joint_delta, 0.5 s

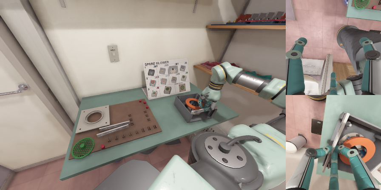R joints 80 120 -77 107 -122 114 170, 151 -636 110, -3 0 -100, 77 -63 -2, 1, tips 0 -11 146, 7 3 146, -3 5 143. L joints 131 54 -83 116 -109 148 -66, 319 265 347, 0 0 -100, 22 -98 0, 142, tips 0 82 147, 71 -41 147, -71 -41 147. Torso joints 327. Base. Head -42 36. Camera 88 -60 528, 60 -54 -59, -67 -74 0

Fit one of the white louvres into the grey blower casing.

R516501477482522484488517t498523486i481482483m520485483 B500500500
